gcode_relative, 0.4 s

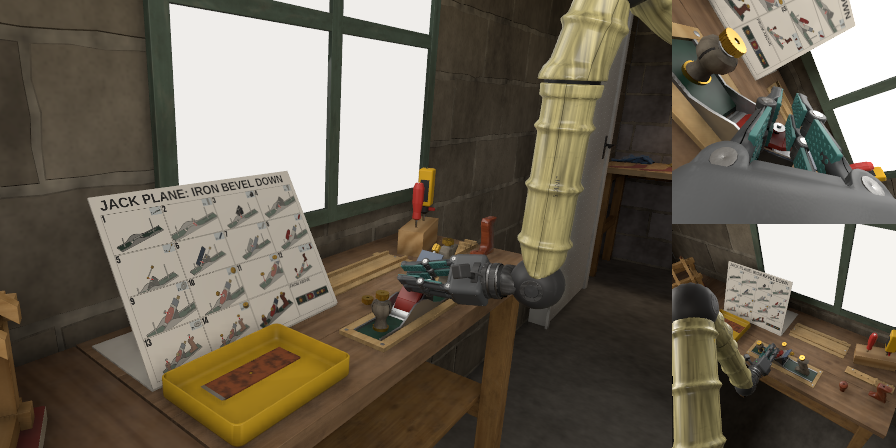R 777 -254 86, 90 -39 -18, -17 -70 69, 16. Base. Camera 773 658 426, 17 -95 -26, -98 -18 3

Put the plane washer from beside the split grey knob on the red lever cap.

G91 G1 X-2.1 Y-5.0 Z-5.6 A0.0 B0.0 C0.0 S9.7
